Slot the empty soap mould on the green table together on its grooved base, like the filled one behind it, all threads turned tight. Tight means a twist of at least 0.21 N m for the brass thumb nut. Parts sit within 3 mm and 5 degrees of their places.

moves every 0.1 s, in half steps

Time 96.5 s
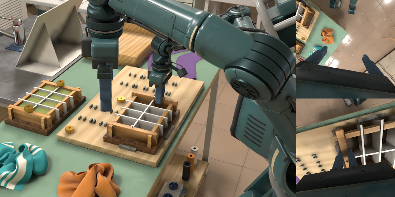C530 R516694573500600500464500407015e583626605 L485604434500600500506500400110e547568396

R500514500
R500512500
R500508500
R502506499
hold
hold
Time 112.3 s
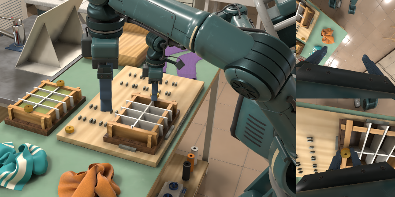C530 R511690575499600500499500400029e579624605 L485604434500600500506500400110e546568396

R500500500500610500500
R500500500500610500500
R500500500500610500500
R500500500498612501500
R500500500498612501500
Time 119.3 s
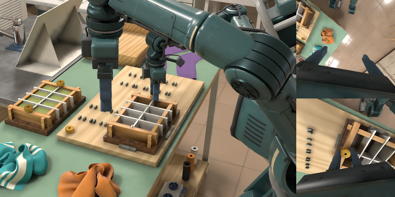C530 R511690575499600500522500402029e579625605 L485604434500600500506500400110e547568396

R500500500500526500500
R500500500500568500500
R500500500500600500500
R500500500500610500500
R500500500498610501500
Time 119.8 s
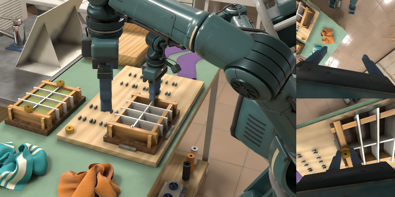C530 R511690575499600500460500408029e579625605 L485604434500600500506500400110e546568396

R500500500498610501500
R500500500498612501500
R500500500498610501500
R500500500498612501500
R499500498498612501500
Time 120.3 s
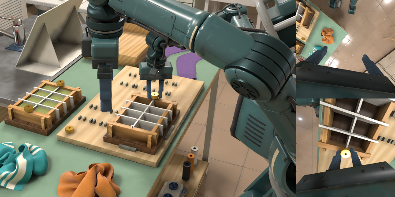C530 R511690575499600500401499487029e579624605 L485604434500600500506500400110e547568396

R499500498498612501500
R499500498498610501500
R499500498498610501500
R499500498498610501500e501506502
R499500498500610500500
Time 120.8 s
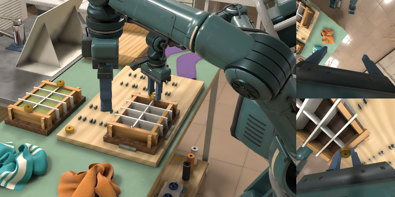C530 R511690575499600500446499584029e579624605 L485604434500600500506500400110e547568396

R497500500500612500500
R497500500500612500500
R497502500498610501500
R497502500498610501500
R498502501500612500500
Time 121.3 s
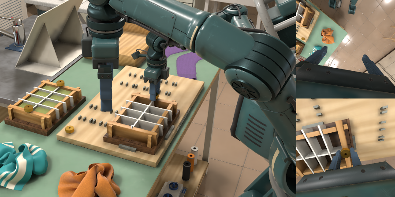C530 R511690575499600500544500590029e579625605 L485604434500600500506500400110e546568396

R498502501500612500500
R498502501500610500500
R498502501500612500500
R498502501500612500500
R498502501498612501500
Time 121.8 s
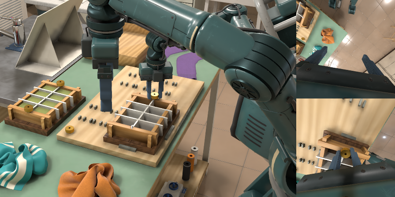C530 R511690575499600500600501509029e579625605 L485604434500600500506500400110e546568396

R498502501498612501500
R498502501500610500500
R498502501500612500500
R498502501500588500500
R500502500500542500500
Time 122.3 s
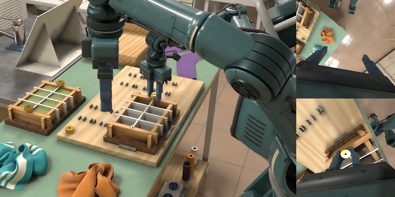C530 R511690575499600500569501428029e579624605 L485604434500600500506500400110e546568396

hold
hold
R500502500500500500510
R500502500500500500507
hold
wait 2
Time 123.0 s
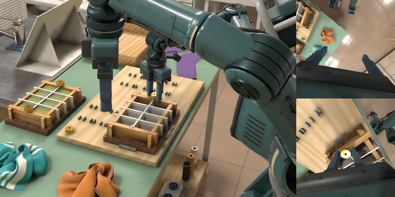C530 R511691575499600500568501426036e579624605 L485604434500600500506500400110e546568396

hold
R500498500500492500500
R500498500500454500500
R500500500500414500500
R500500500500394500500e500508503
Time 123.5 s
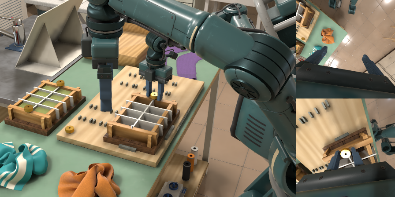C530 R511690575499600500588501452036e579624605 L485604434500600500506500400110e547568396

R500500500500390500500
R498500501501388502500
R500500500501390502500
R500498500500390500500
R500500500500388500500
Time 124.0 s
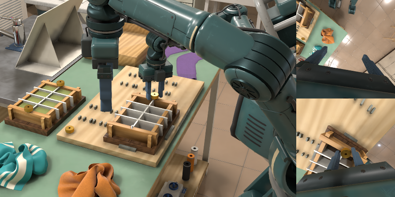C530 R511690575499600500586501550036e579625605 L485604434500600500506500400110e547568396

R500502500500390500500
R500500500500388500500
R500498500501388502500
R500500500501388502500
R500500500500390500500
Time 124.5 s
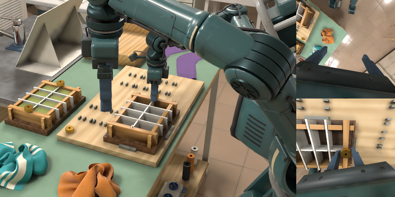C530 R511690575499600500501500600036e579624605 L485604434500600500506500400110e547568396

R500500500502390499500
R500500500500390500500
R500500500500388500500
R500500500500390500500
R500500500500390500500
